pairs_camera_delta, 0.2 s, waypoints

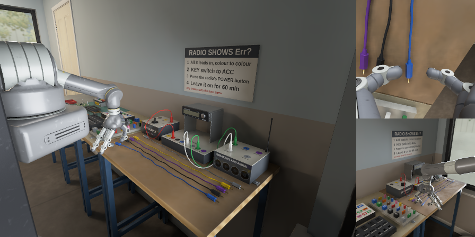R -338 140 1061, -1 96 30, -50 25 -83, 45, tips 0 -37 158, 30 124 157, 0 31 160, -30 125 157. Base. Camera 1323, 1 -96 -29

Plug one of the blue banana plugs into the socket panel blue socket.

position x=+1 y=+3 z=+3 rotation rx=+0.1 ry=+0.1 rz=+0.0 grip=-8 thumb thumb_x=+0 thumb_y=+3 thumb_z=+0 index index_x=+0 index_y=+1 index_z=+0 middle middle_x=+0 middle_y=-5 middle_z=+0 ring ring_x=+0 ring_y=+0 ring_z=+0 | base forward=+0 left=+0 turn_left=+0.0
